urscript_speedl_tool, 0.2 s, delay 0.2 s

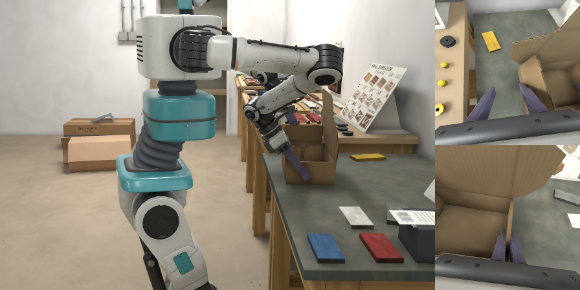R 275 415 1339, 62 79 -4, -7 1 -100, 9. L 308 355 1621, 50 86 -15, -8 -12 -99, 67. Base. Camera 1225, 0 23 97, 100 0 0

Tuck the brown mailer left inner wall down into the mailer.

speedl(in_tool([0.000, 0.000, 0.000, 0.00, 0.00, 0.00]), a=5) # right
rq_move(255) # right
speedl(in_tool([0.008, 0.125, 0.005, -0.27, 0.22, 0.05]), a=5) # left
rq_move(120) # left
set_base([0.000, 0.000, 0.00])
